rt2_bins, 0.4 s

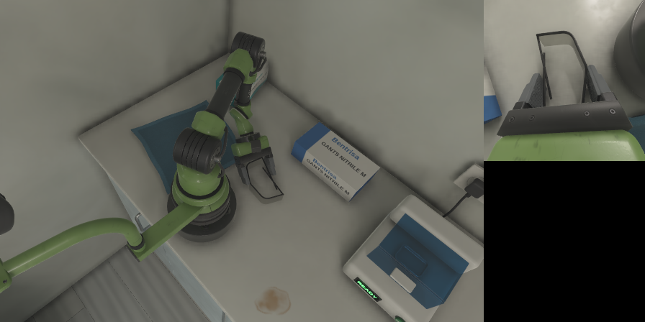R -31 -178 28, -73 26 -64, 33 94 0, 70. Camera -308 221 809, 36 -42 -83, -69 -72 6

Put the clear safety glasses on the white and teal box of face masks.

0 145 103 174 122 121 165 81
